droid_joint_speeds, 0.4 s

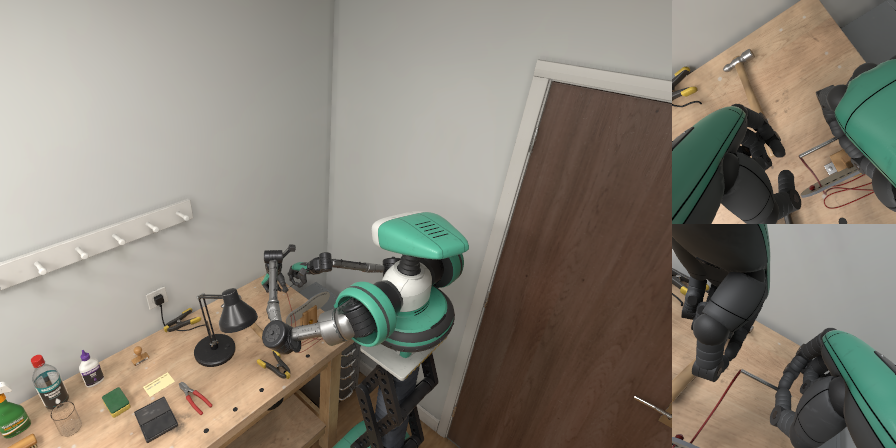R joints 45 13 -58 103 8 -84 65, 499 66 246, 18 17 -97, 98 -1 18, 0, tips 18 38 106, 19 51 108, 7 45 63, -10 43 56, -22 42 51. L joints 51 33 -43 92 55 -97 44, 493 135 245, -42 -17 -89, -90 1 43, 6, tips 17 -32 106, 18 -63 108, 7 -43 74, -10 -40 66, -21 -39 60. Torso joints 456. Base. Camera -566 968 1406, 58 -62 -52, -72 -70 3

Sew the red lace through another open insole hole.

[0.00, 0.00, 0.00, 0.00, 0.00, 0.00, 0.00, 1.00, 0.000, 0.000, 0.000, 0.000, 0.000, 0.000, 0.000, 0.000, 0.000, 0.000, 0.000, 0.000, 0.000, 0.000, 0.000, 0.00, -0.05, -0.01, -0.01, -0.01, 0.02, 0.01, 0.93, 0.000, 0.000, 0.000, 0.000, 0.000, 0.000, 0.000, 0.000, 0.000, 0.000, 0.000, 0.000, 0.000, 0.000, 0.000, 0.000, 0.000, 0.000, 0.000]
